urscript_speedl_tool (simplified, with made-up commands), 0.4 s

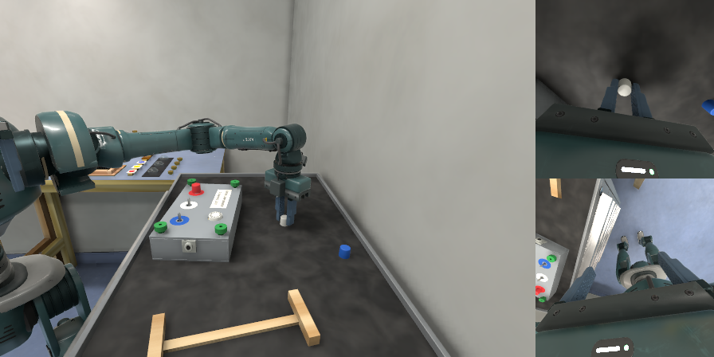R -386 156 313, 0 100 0, -71 0 -70, 110. L 56 355 627, 1 100 1, 72 0 -69, 23. Base. Camera 1457, 1 37 93, 100 -3 0

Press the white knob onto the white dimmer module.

right: speedl(in_tool([0.000, 0.000, 0.000, 0.00, 0.00, 0.00]), a=5)
right: rq_move(0)
left: speedl(in_tool([0.000, 0.000, -0.017, 0.00, 0.00, 0.00]), a=5)
left: rq_move(231)
set_base([0.000, 0.000, 0.000])
